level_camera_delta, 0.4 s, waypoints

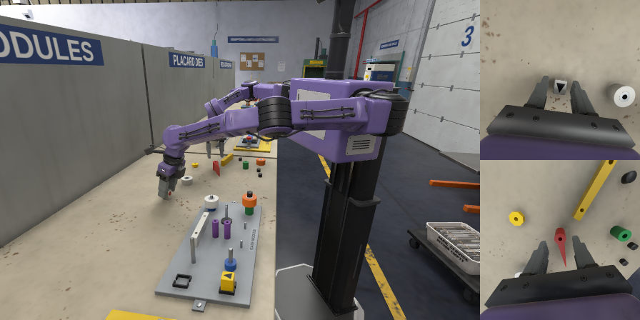R -107 372 1058, 0 100 0, 96 0 29, 48. L -255 413 780, -28 96 11, 34 0 94, 44. Base. Camera 1307, 1 35 94, 100 -2 0

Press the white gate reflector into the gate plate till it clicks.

R500500500 L500503499500500500460 B500500500
